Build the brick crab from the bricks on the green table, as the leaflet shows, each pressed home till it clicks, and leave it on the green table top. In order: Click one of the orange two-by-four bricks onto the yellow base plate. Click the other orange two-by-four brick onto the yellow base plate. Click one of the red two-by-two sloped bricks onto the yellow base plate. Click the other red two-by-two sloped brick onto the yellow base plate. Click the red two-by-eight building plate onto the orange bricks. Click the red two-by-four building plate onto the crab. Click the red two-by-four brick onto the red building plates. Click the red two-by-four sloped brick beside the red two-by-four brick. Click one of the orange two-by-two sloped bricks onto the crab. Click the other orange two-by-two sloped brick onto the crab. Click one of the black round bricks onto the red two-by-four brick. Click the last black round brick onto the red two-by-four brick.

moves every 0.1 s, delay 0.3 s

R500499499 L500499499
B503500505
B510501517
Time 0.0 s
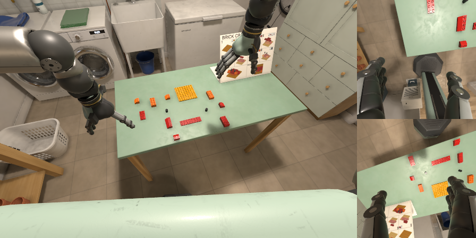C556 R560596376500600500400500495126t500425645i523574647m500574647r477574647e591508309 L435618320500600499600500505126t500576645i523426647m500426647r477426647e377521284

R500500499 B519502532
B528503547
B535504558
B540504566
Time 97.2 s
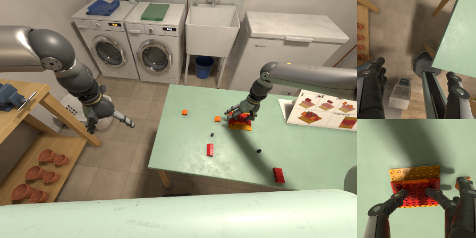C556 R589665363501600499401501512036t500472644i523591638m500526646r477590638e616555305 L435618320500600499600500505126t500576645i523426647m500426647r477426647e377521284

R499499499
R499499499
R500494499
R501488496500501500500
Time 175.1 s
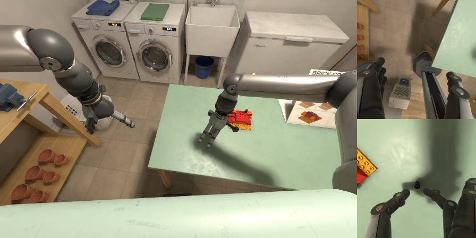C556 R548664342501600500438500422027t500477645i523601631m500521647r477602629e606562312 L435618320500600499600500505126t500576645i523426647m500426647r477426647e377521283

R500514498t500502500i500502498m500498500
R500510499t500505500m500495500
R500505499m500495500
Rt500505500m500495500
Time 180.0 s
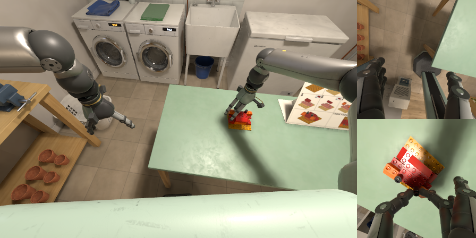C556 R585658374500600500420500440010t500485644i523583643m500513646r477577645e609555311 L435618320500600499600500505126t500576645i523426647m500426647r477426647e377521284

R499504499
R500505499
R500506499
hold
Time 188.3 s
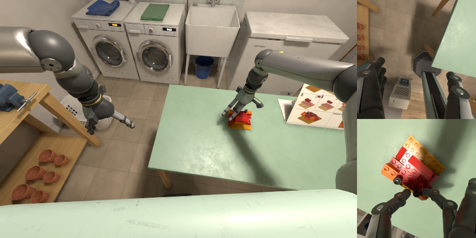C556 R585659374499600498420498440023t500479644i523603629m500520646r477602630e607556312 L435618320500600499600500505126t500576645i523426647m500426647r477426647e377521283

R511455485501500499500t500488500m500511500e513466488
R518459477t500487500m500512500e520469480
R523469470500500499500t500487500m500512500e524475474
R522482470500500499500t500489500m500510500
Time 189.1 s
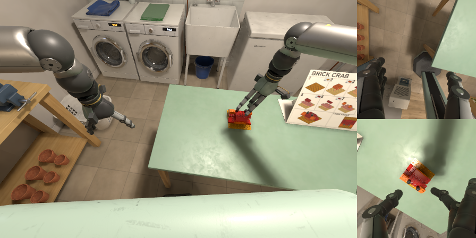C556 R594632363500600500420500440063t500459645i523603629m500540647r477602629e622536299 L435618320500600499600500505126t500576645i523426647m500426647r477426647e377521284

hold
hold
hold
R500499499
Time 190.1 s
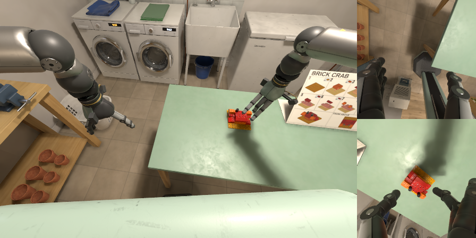C556 R598633358500600500420500440069t500455645i523603629m500543647r477602629e626537294 L435618320500600499600500505126t500576645i523426647m500426647r477426647e377521284

hold
R499499499
hold
hold
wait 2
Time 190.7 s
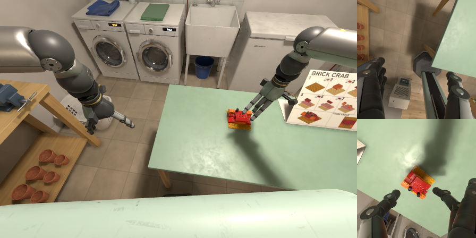C556 R598633358500600500420500440069t500455645i523603629m500543647r477602629e626537294 L435618320500600499600500505126t500576645i523426647m500426647r477426647e377521284

hold
hold
hold
hold
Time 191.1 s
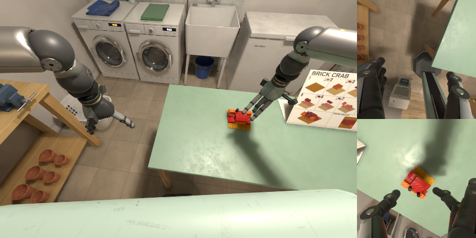C556 R598633358500600500420500440069t500455645i523603629m500543647r477602629e626537294 L435618320500600499600500505126t500576645i523426647m500426647r477426647e377521284

done
